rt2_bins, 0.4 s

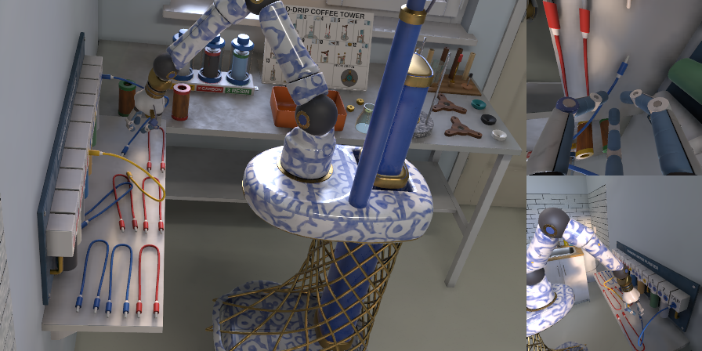R 524 -240 92, 28 -21 -94, 88 -33 33, 22, tips 0 -19 147, 16 9 147, -17 10 147. Base. Camera 507 1519 1253, -17 -79 -59, -98 11 14

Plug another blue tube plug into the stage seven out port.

0 133 123 109 126 130 131 216 128 128 128 128 128 128 128 128 128 128 128 128
